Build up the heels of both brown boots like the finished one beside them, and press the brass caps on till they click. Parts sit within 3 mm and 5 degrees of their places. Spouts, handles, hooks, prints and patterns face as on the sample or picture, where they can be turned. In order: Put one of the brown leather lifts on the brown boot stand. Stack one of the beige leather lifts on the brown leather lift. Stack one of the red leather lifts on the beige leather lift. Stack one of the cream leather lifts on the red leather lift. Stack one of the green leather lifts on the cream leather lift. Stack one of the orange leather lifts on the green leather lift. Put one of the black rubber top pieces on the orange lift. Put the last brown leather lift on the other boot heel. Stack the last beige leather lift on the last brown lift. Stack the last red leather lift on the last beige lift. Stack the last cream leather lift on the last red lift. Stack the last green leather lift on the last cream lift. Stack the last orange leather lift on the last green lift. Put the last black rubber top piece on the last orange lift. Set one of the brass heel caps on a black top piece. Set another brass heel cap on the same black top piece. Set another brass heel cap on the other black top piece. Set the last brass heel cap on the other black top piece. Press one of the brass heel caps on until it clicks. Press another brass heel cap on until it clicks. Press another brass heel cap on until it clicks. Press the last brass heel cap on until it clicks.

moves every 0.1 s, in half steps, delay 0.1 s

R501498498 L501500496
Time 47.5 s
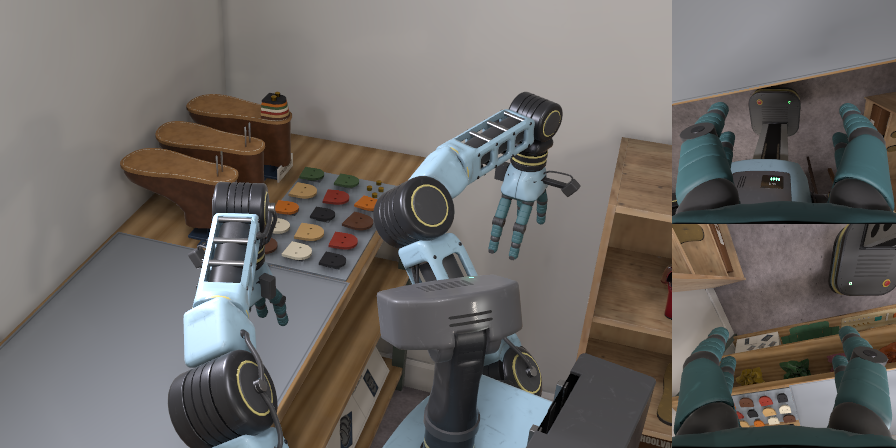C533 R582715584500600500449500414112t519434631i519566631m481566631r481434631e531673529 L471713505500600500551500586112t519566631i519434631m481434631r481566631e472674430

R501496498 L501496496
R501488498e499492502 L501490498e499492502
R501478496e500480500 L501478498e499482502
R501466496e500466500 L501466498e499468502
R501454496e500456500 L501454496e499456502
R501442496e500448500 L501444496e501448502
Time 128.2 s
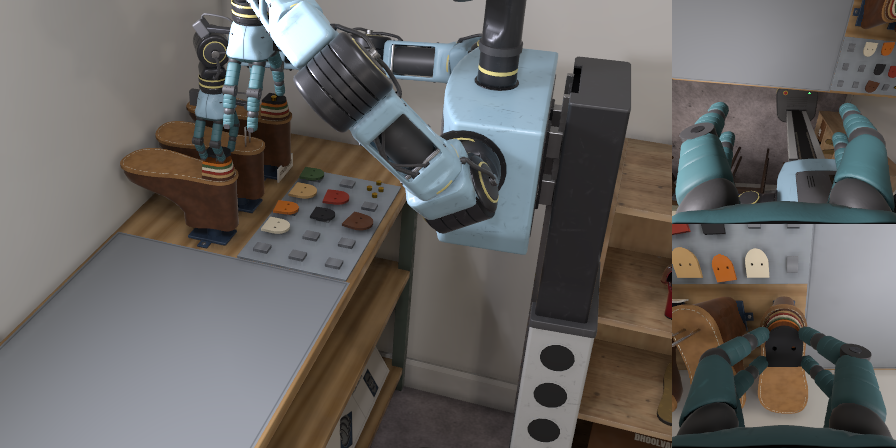C533 R443719660500600500468500405029t519478630i519523630m481526631r481474631e518673673 L471649568500600500526500597112t519566631i519434631m481434631r481566631e504611501

R503514500
hold
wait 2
R503500500t500505499i500492498m500490498r500510498
R503502500t500502499i500497499m500497499r500503499
Rt500499500i500501500m500501500r500499500
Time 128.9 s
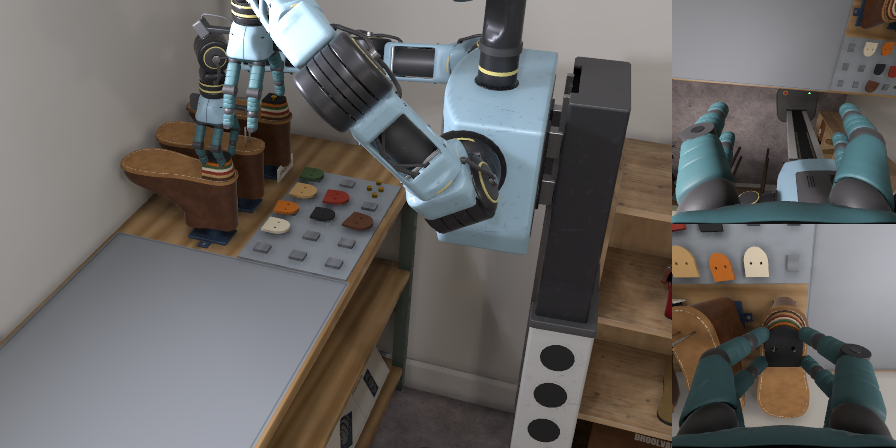C533 R443721660500600500468500405029t519477630i519523630m481526631r481474631e518674673 L471649568500600500526500597112t519566631i519434631m481434631r481566631e504611501

R504498498t500497500i500503500m500503500r500497500
R507480498t500495500i500505500m500504500r500495500
R517464498t500482500i500518500m500516500r500483500
R551460495500502500500i500516500m500514500r500486500
R589472493500504500500t500489500m500509500r500492500
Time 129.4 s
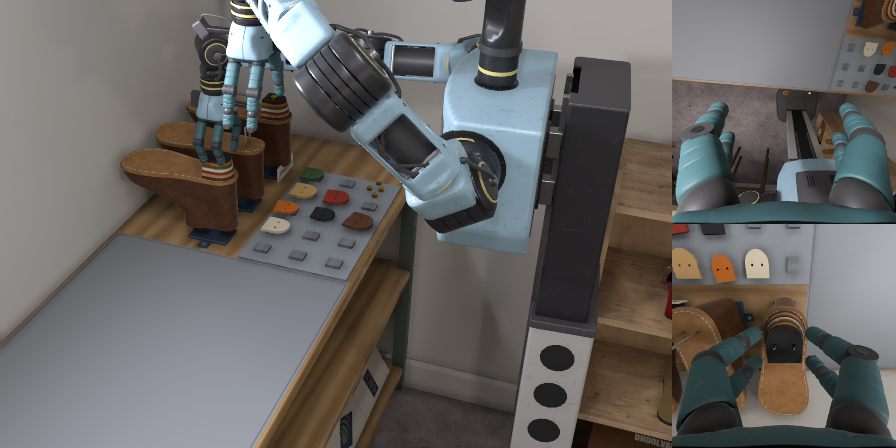C533 R444719660500600500468500405053t519465631i519534631m481536631r481463631e519673674 L471649568500600500526500597112t519566631i519434631m481434631r481566631e504611501

R622492494500506500500
R638512497498506499500
R641532505498506499500
R637550510498508499500
R632564516500508497500
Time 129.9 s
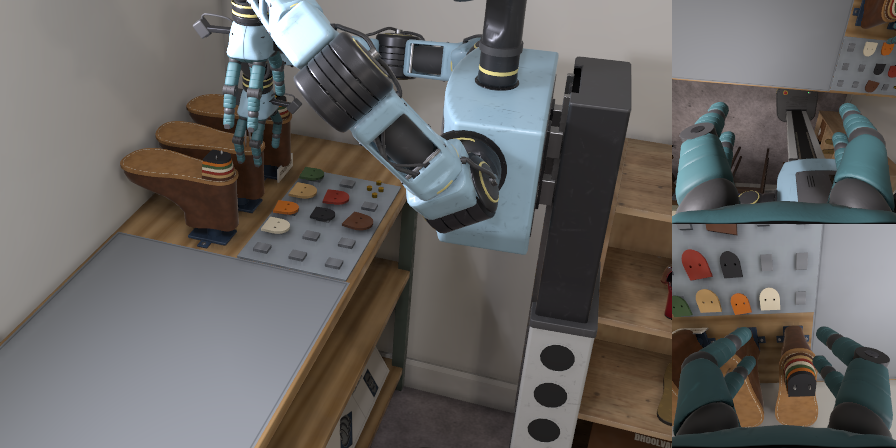C533 R466719660499600500464500407067t519458631i519542631m481542631r481458631e533678689 L471649568500600500526500597112t519566631i519434631m481434631r481566631e504611501

R628572518500508497500
R626576521498508496500
R624578523500508497500
R624578523500508497500
R623578521500508497500
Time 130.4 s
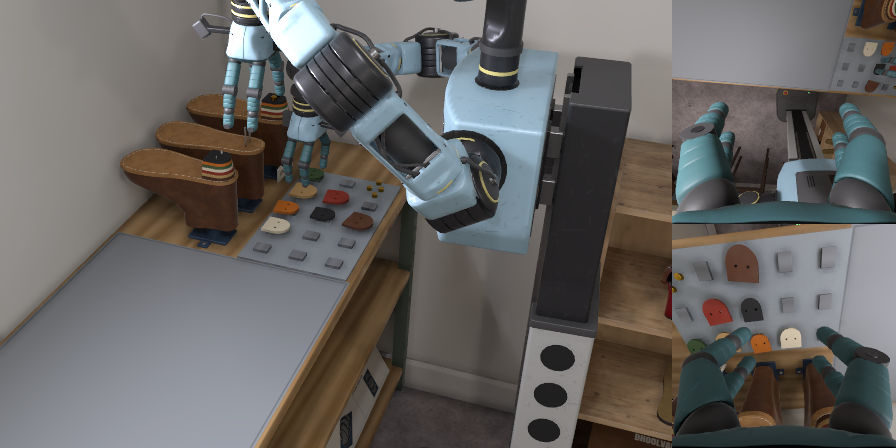C533 R490733664499600501459500409067t519458631i519542631m481542631r481458631e555681700 L471649568500600500526500597112t519566631i519434631m481434631r481566631e504611501

R619580523498508499500
R612584525498508499500
R592584527
R572582526498506499500
R547566521
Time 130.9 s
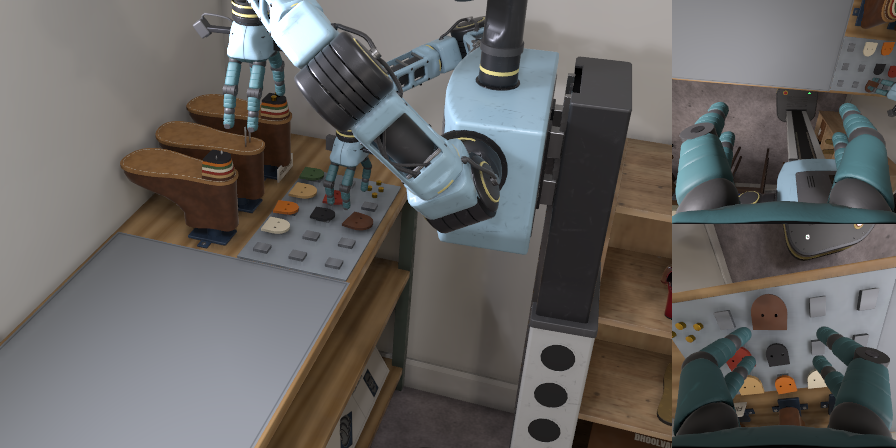C533 R511749669499600500454500411067t519458631i519542631m481542631r481458631e575676704 L471649568500600500526500597112t519566631i519434631m481434631r481566631e504611501

R527548517
R514528509
hold
hold
hold
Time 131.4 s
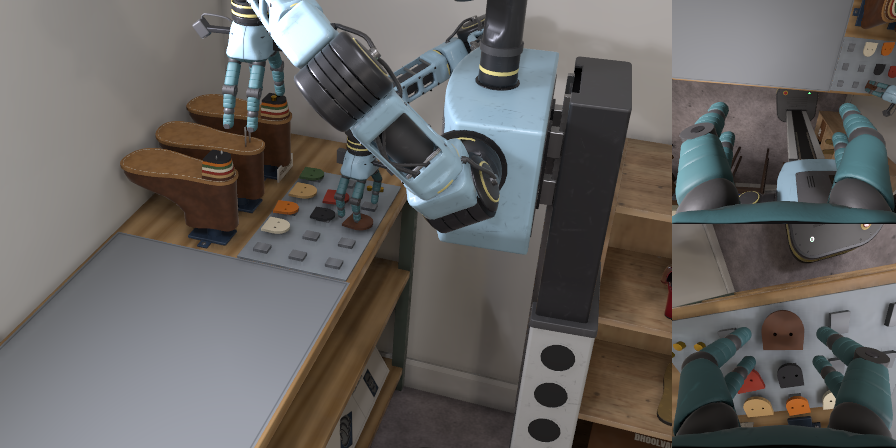C533 R516757672500600500453500412067t519458631i519542631m481542631r481458631e579675704 L471649568500600500526500597112t519566631i519434631m481434631r481566631e504611501

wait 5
R500498497
hold
hold
hold
R501514498
R501528498
R501540498
R501542498
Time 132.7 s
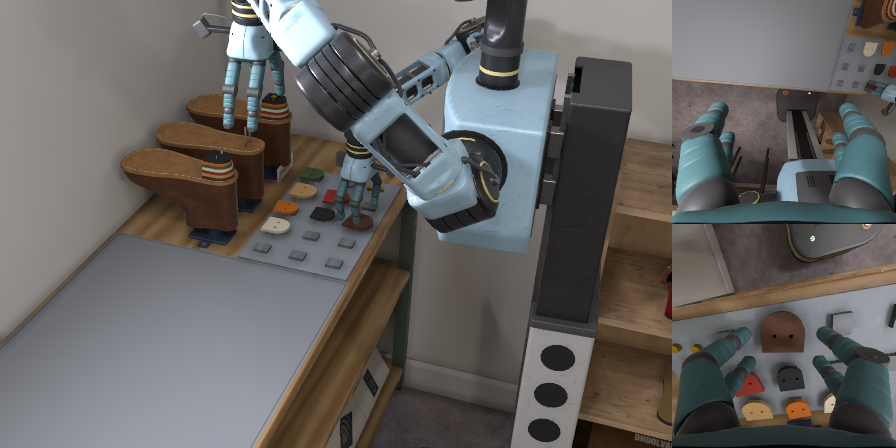C533 R515760672500600500453500412067t519458631i519542631m481542631r481458631e579676704 L471649568500600500526500597112t519566631i519434631m481434631r481566631e504611501

R500536500
R501528498
R501518498
hold
hold
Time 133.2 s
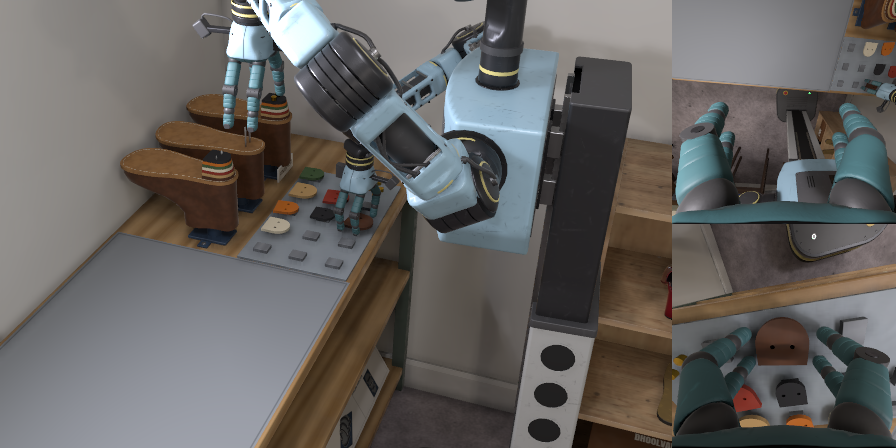C533 R515766672500600500453500412067t519458631i519542631m481542631r481458631e577679704 L471649568500600500526500597112t519566631i519434631m481434631r481566631e504611501

hold
hold
R501498498t500506500i500494500m500495500r500505500
R501496498
Rt500505500m500495500r500505500
Rt500505500i500495500m500495500r500505500
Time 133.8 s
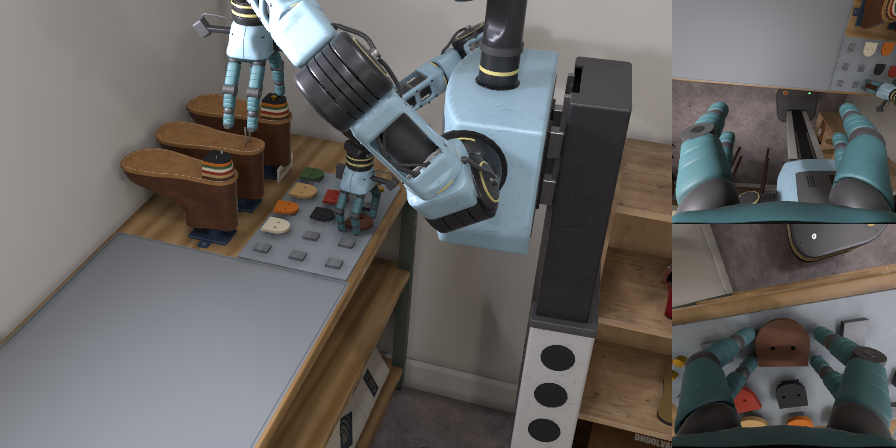C533 R515766672500600500453500412058t519463631i519537631m481538631r481462631e577679704 L471649568500600500526500597112t519566631i519434631m481434631r481566631e504611501

Rt500505500i500495500m500495500r500505500
R501494498t500505500i500495500m500499500r500500499
R500474500t500499500i500495500r500499500
R494450501t500502500m500494500r500505500
R476422506500498500500t500506499i500491499m500489499r500512499
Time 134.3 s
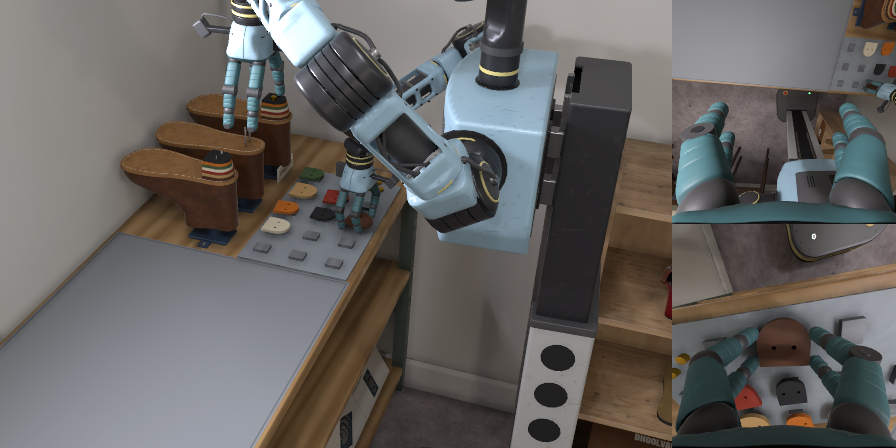C533 R515764672500600500453500412051t519466631i519533631m481537631r481463631e578679704 L471649568500600500526500597112t519566631i519434631m481434631r481566631e504611501

R454402514500494500500t500511499i500488498m500485498r500516498
R434388523501490498500i500488498e471484504
R420382527501488498500t500508499
R413380529500486500500i500487498
R412380528500486500500
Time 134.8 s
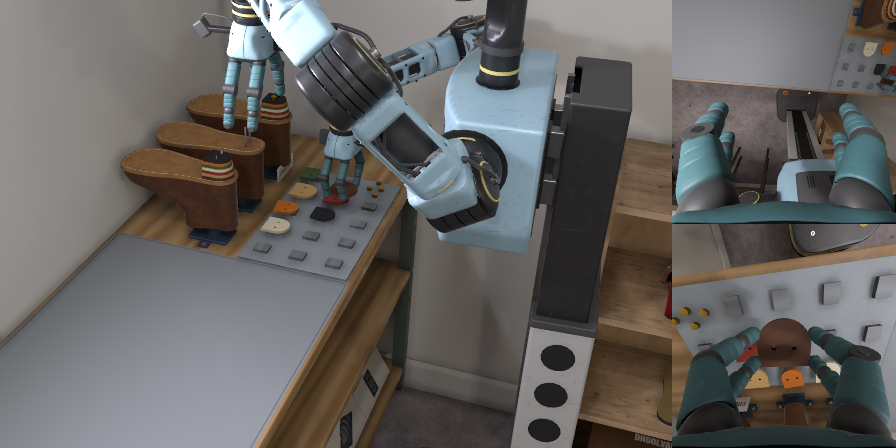C533 R505745676500600500457500410048t519468631i519532631m481536631r481465631e575675704 L471649568500600500526500597112t519566631i519434631m481434631r481566631e504611501

R410380530500486500500
R408384530502488501500
R399394533502490501500
R392406535502490501500
R390426536
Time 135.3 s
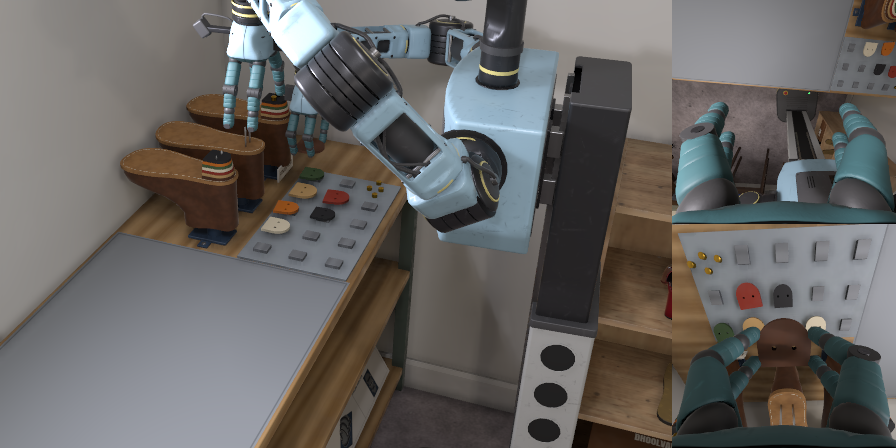C533 R486723682500600500465500406048t519468631i519532631m481536631r481465631e562675703 L471649568500600500526500597112t519566631i519434631m481434631r481566631e504610501

R397446534
R419466526
R443480518
R468490510502500501500
hold
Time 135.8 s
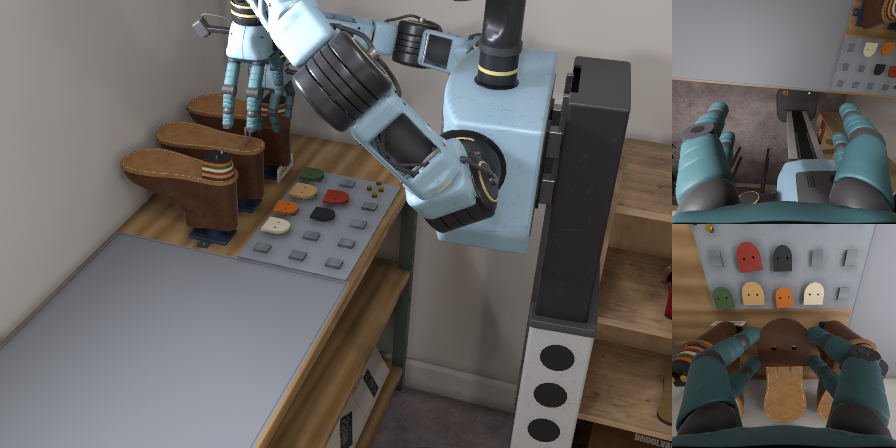C533 R469715688501600500468500405048t519468631i519532631m481536631r481465631e544675697 L471649568500600500526500597112t519566631i519434631m481434631r481566631e504610501

hold
hold
R500500497502500501500
hold
hold
hold
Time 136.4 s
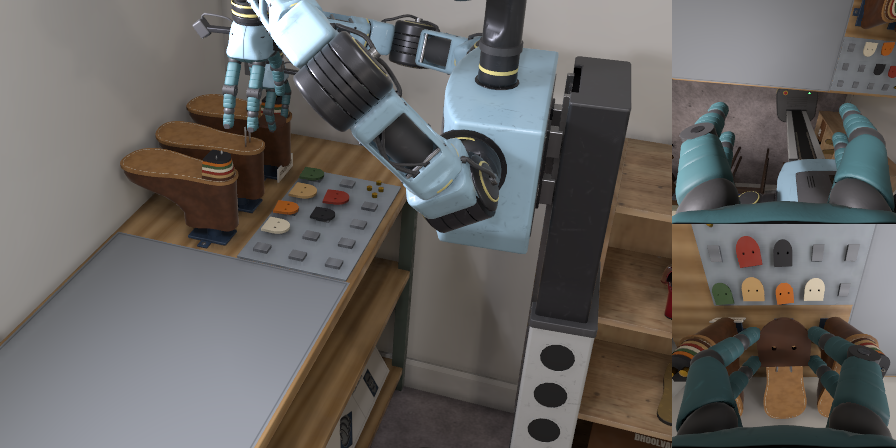C533 R468714689500600500468500405048t519468631i519532631m481536631r481465631e542674696 L471649568500600500526500597112t519566631i519434631m481434631r481566631e504610501

R482498506
R460498514500502500500
R438500521500504500500
R428502524500504500500
R439510520502504501500
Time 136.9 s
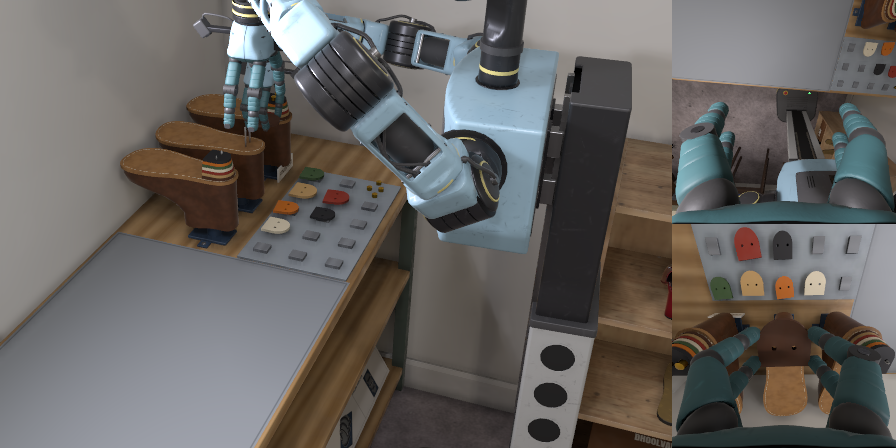C533 R463714690500600500467500406048t519468631i519532631m481536631r481465631e538674693 L471649568500600500526500597112t519566631i519434631m481434631r481566631e504610501

R459516512
R479522506
R493524502
R500528500
R501536498
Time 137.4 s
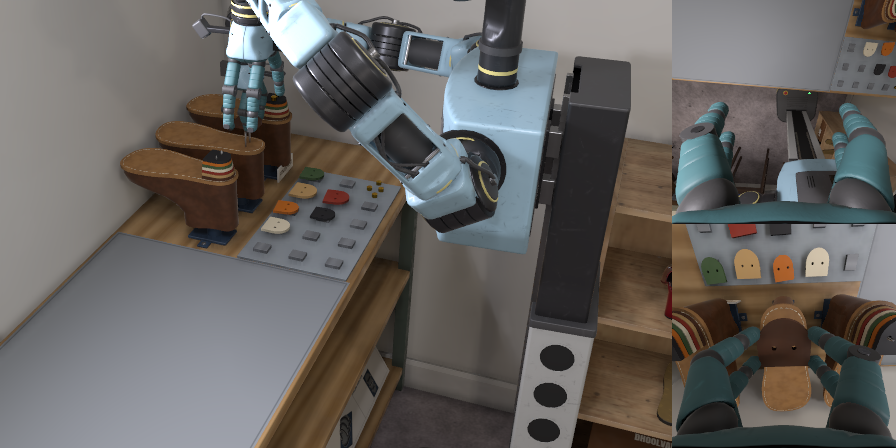C533 R454718693500600500465500406048t519468631i519532631m481536631r481465631e530673688 L471649568500600500526500597112t519566631i519434631m481434631r481566631e504610501

R501546498
R501554498
R501550498
R501540498
R503526497
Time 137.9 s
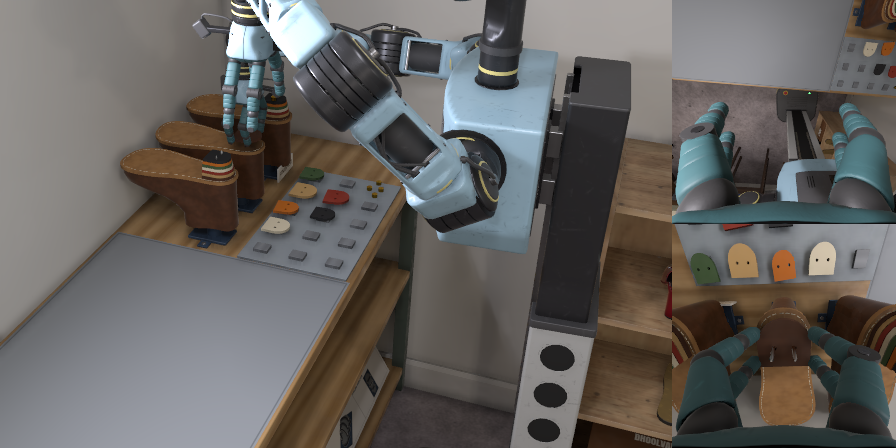C533 R454727693500600500465500406048t519468631i519532631m481536631r481465631e531676687 L471649568500600500526500597112t519566631i519434631m481434631r481566631e504610501

hold
hold
hold
R501500498
hold
Rt500506499i500491499m500489499r500511499
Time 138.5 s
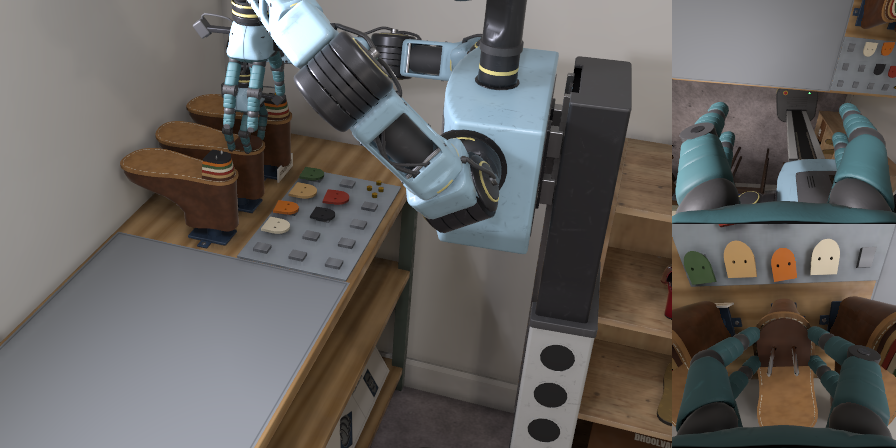C533 R454730693500600501465500406048t519468631i519532631m481536631r481465631e531677687 L471649568500600500526500597112t519566631i519434631m481434631r481566631e504610501

Rt500502500i500497500m500496500r500504500
R501502498t500499500i500501500m500501500r500499500
Rt500497500i500503500m500503500r500497500
R503498500t500495500i500505500m500505500r500495500
R507482498t500492500i500508500m500507500r500493500
R517466496t500492500i500506500m500507500r500493500
R549462488t500497500i500503500m500504500r500498500
R585472485m500498500r500501500
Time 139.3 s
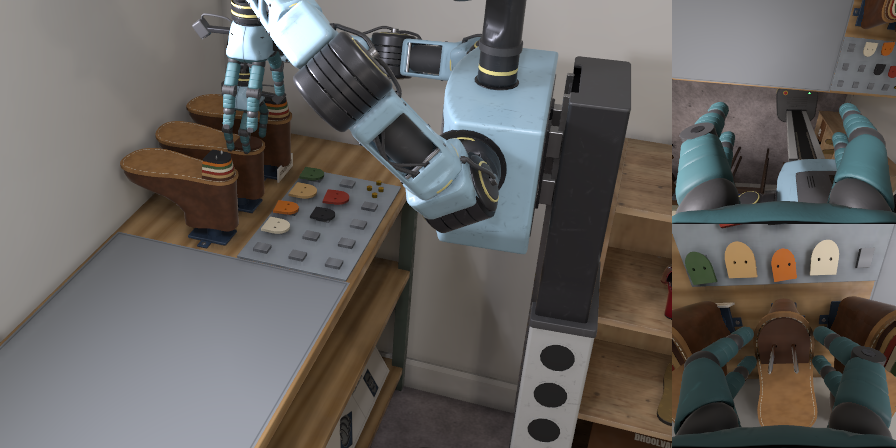C533 R455728693500600500465500406064t519459631i519540631m481542631r481458631e531677688 L471649568500600500526500597112t519566631i519434631m481434631r481566631e504611501

R613500490
R624530501498498499500
R610562518
R590590536
R568608546
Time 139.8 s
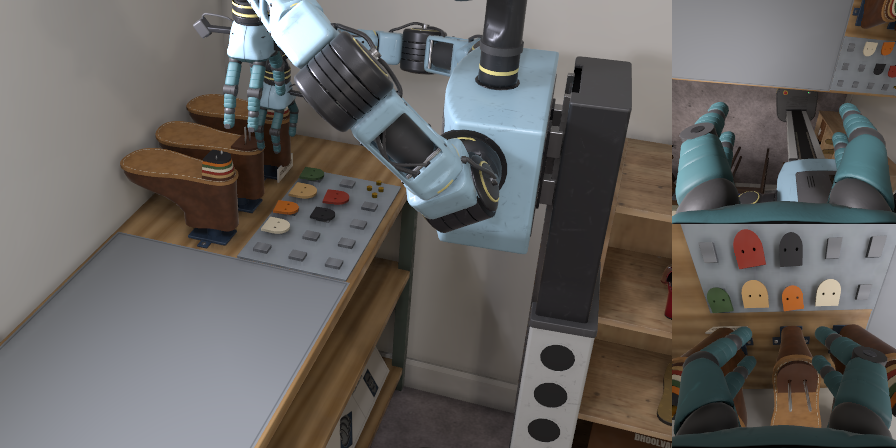C533 R473729693499600501466500406065t519459631i519540631m481541631r481459631e550679698 L471649568500600500526500597112t519566631i519434631m481434631r481566631e504611501

R554616550498498499500
R540612546
R531600538
R519576527
R513552516
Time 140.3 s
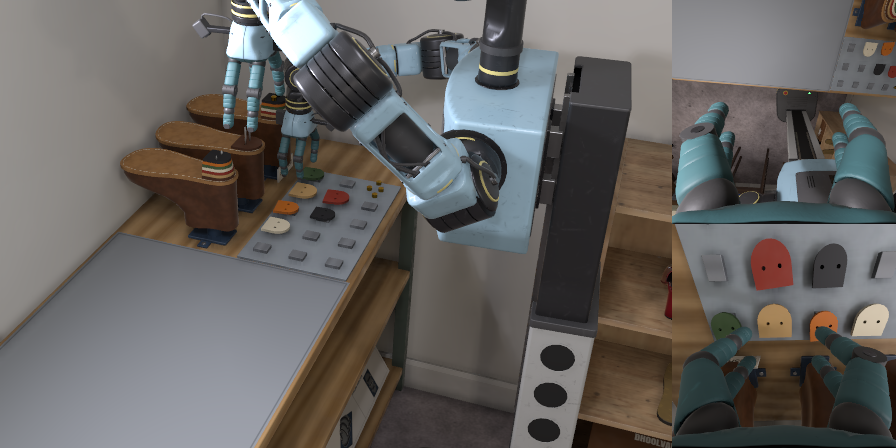C533 R483750702500600499467499406065t519459631i519540631m481541631r481459631e559683700 L471649568500600500526500597112t519566631i519434631m481434631r481566631e504611501

R508530506
hold
hold
hold
R501498498
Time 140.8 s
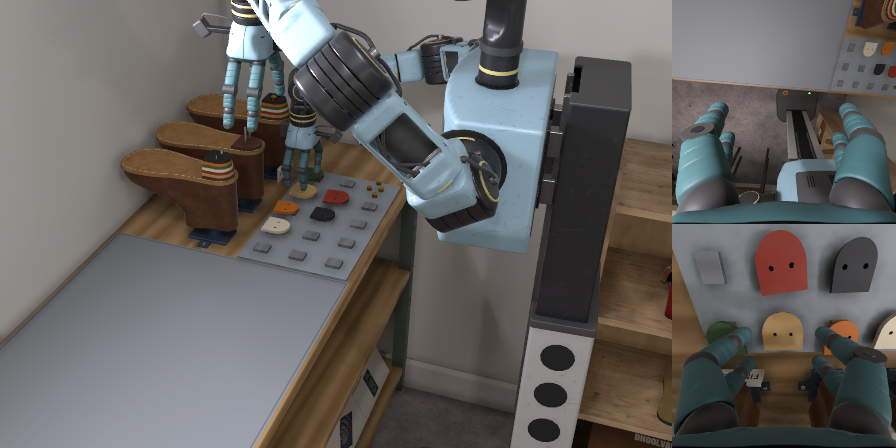C533 R484757704500600500467500406065t519459631i519540631m481541631r481459631e559684700 L471649568500600500526500597112t519566631i519434631m481434631r481566631e504611501

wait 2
R501512498
R500528500500498500500
R500540500
R500542500
R501536498
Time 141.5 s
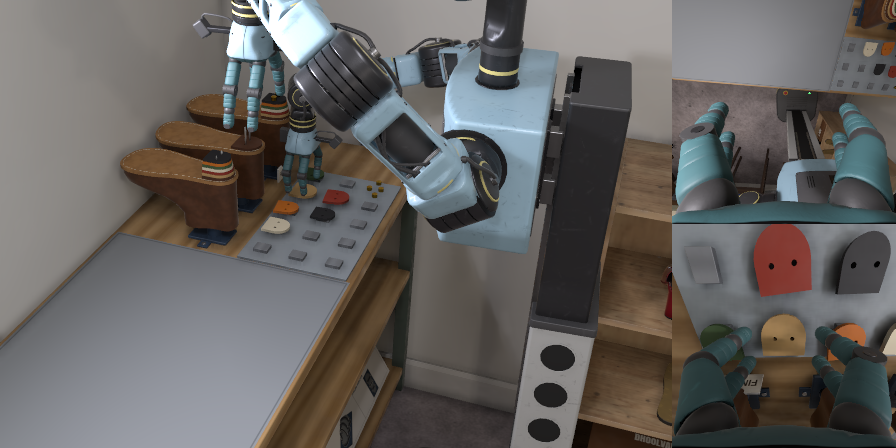C533 R484762704500600500467500405065t519459631i519540631m481541631r481459631e558686699 L471649568500600500526500597112t519566631i519434631m481434631r481566631e504611501

R501528498
hold
hold
hold
hold
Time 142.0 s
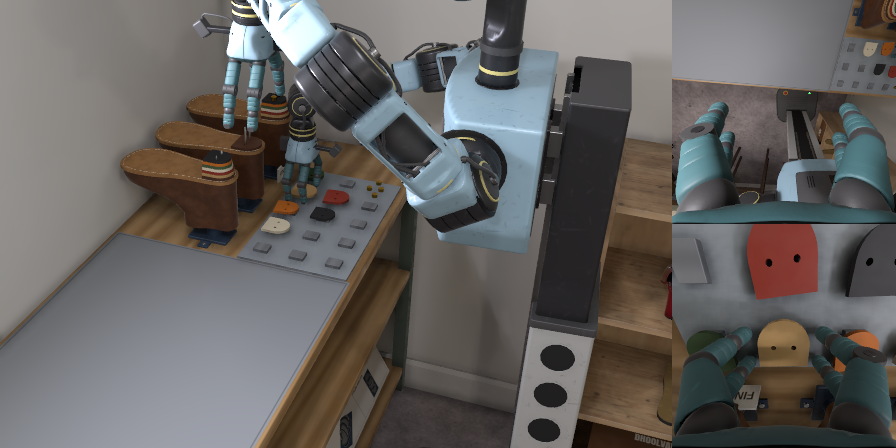C533 R484766704500600500468500405065t519459631i519540631m481541631r481459631e557688698 L471649568500600500526500597112t519566631i519434631m481434631r481566631e504610501

hold
Rt500505500i500495500m500496500r500504500
R501496498
Rt500505500i500495500m500496500r500504500
Rt500505500i500495500m500495500r500505500
Rt500505500i500495500m500495500r500505500
R501494498t500505500i500495500m500495500r500505500
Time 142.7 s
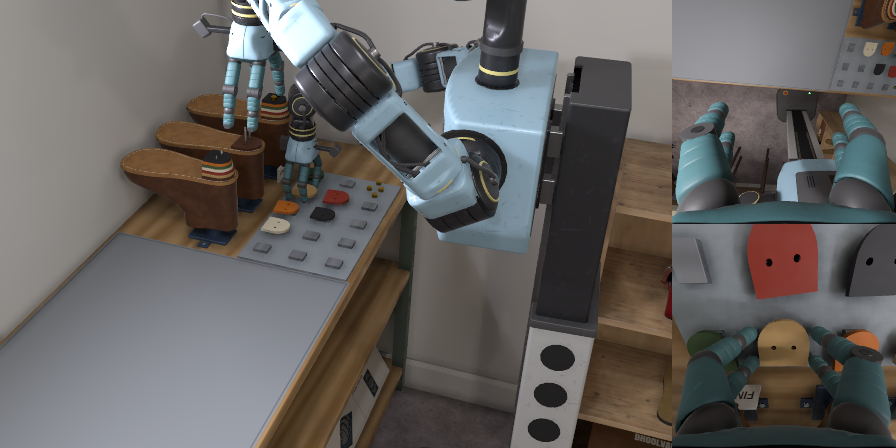C533 R484766704500600500467500405054t519465631i519535631m481536631r481463631e557688698 L471649568500600500526500597112t519566631i519434631m481434631r481566631e504611501

R503476497t500505500i500495500m500500499r500500499
R501454496t500501500i500498500m500498500r500502500
R495424488t500504499i500493499m500491499r500508499
R488400477t500507498i500487497m500486498r500514498
R480384465t500509498i500486497m500485497r500515497
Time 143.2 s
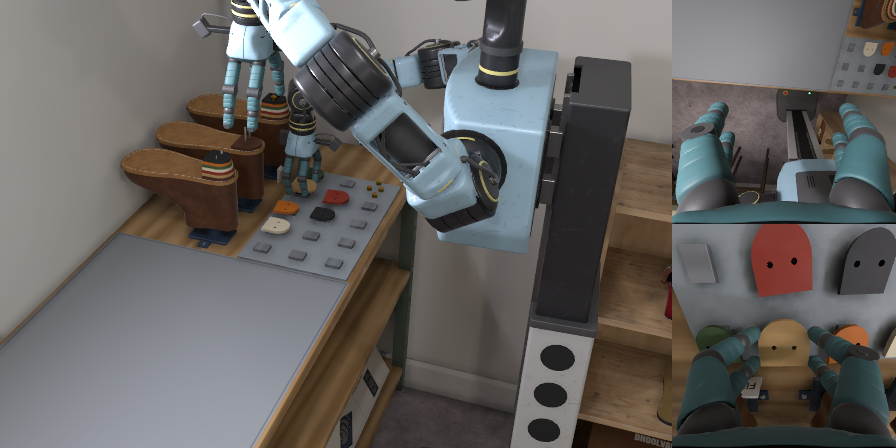C533 R484761704500600500468500405048t519468631i519532631m481535631r481465631e558686699 L471649568500600500526500597112t519566631i519434631m481434631r481566631e504611501

R476374457
R473370454
R472368453
R466368453e457468495
R462372455
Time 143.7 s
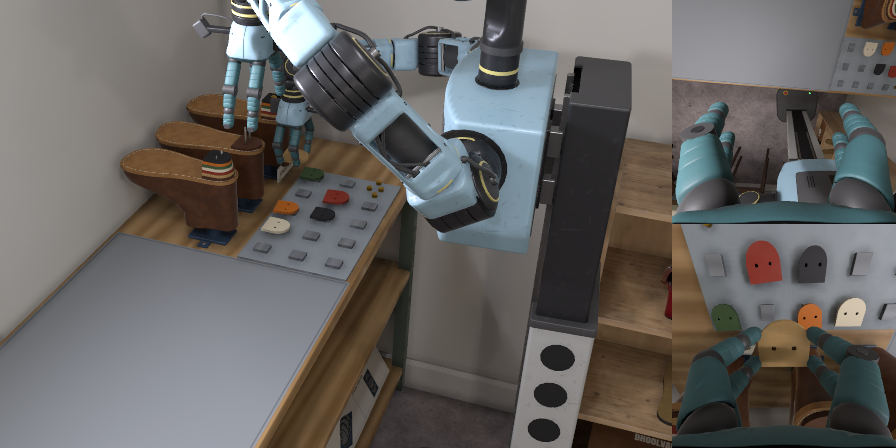C533 R479737696500600500467500405045t519470631i519531631m481534631r481466631e556680700 L471649568500600500526500597112t519566631i519434631m481434631r481566631e504611501

R454388459
R449408468
R454436477
R463458485
R478478492
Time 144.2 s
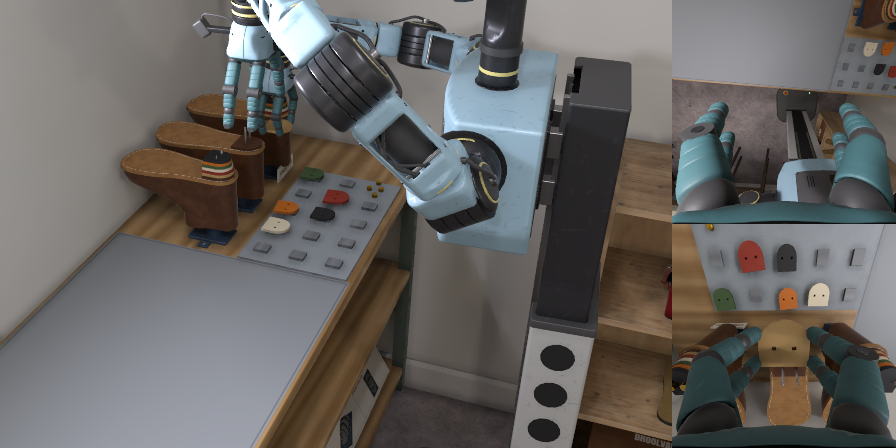C533 R470717690500600500467500405045t519470631i519531631m481534631r481466631e545675697 L471649568500600500526500597112t519566631i519434631m481434631r481566631e504611501

hold
hold
hold
hold
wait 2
R483498504
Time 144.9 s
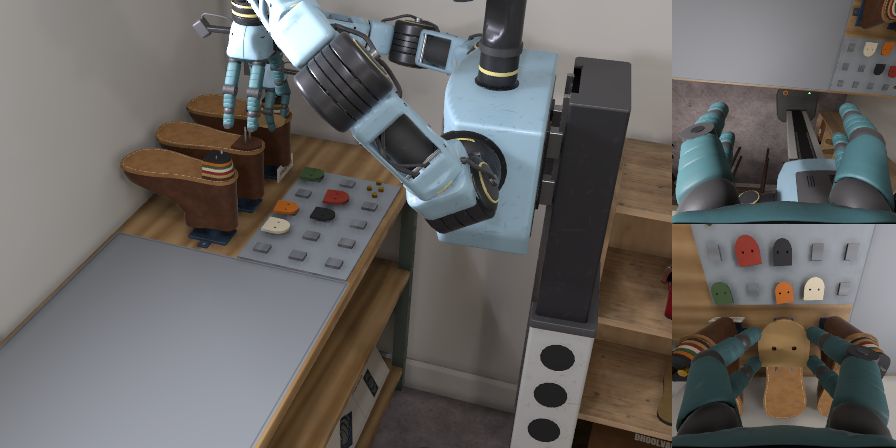C533 R467714689500600500467500405045t519470631i519531631m481534631r481466631e542674696 L471649568500600500526500597112t519566631i519434631m481434631r481566631e504611501

R461500512
R439500520
R430502522
R442508520
R460516514
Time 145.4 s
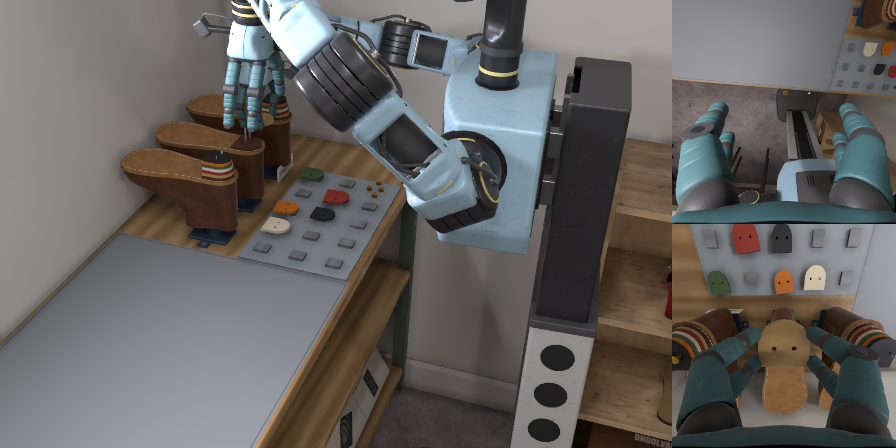C533 R460715691500600499467499405045t519470631i519531631m481534631r481466631e535673692 L471649568500600500526500597112t519566631i519434631m481434631r481566631e504611501

R479520506
R493524502
R500526500
R501532498
R501540498
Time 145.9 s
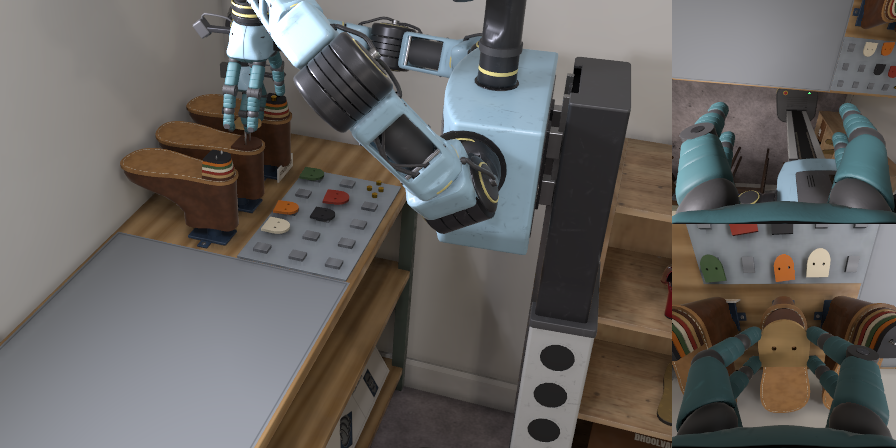C533 R454719693500600500467500405045t519470631i519531631m481534631r481466631e530673688 L471649568500600500526500597112t519566631i519434631m481434631r481566631e504611501

R501548498
R501546498
R501538498
R503524497
hold
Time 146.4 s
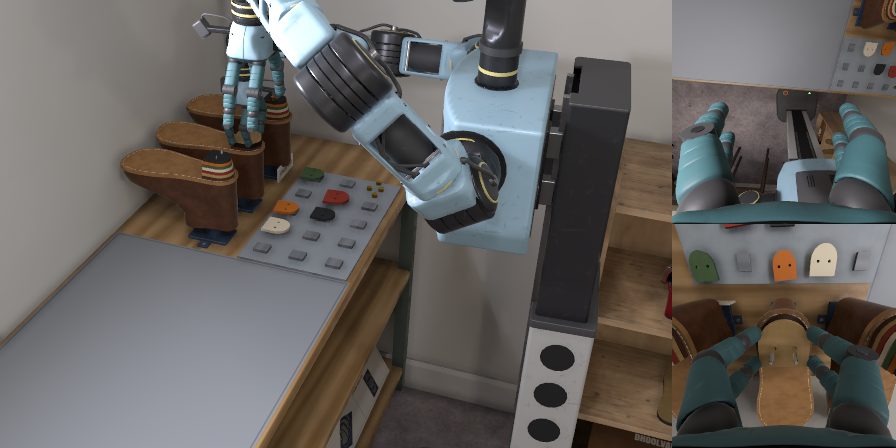C533 R454727693500600500467500405045t519470631i519531631m481534631r481466631e531676687 L471649568500600500526500597112t519566631i519434631m481434631r481566631e504611501

hold
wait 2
Rt500506499i500490498m500489498r500510498
R501500498t500502500i500497500m500496500r500504500
Rt500499500i500501500m500501500r500499500
R503496500t500497500i500503500m500503500r500497500
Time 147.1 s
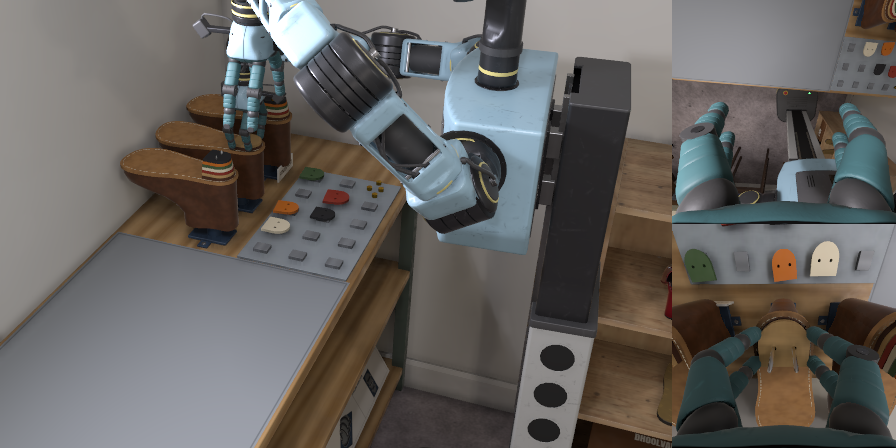C533 R454729693500600500467500405046t519469631i519531631m481534631r481465631e531677687 L471649568500600500526500597112t519566631i519434631m481434631r481566631e504611501

R507480498t500495500i500505500m500505500r500495500
R515464497t500493500i500507500m500506500r500494500
R547462490500498500500m500503500r500498500
R585472485i500503500
R616494482500496500500m500499500
